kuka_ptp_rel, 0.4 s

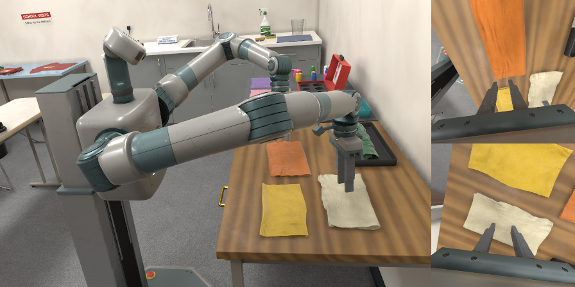R joints 109 6 -115 68 -68 77 44, 716 -12 892, 6 -4 -100, -21 98 -5, 45. L joints 123 53 -117 115 119 -66 -36, 530 214 950, 0 -34 -94, 100 0 0, 31. Torso joints 574. Base. Camera 500 -989 1497, -16 89 -42, 99 13 -9

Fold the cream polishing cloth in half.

R: PTP_REL {A1 -2.34, A2 -2.00, A3 0.26, A4 -6.07, A5 2.74, A6 1.00, A7 5.56}
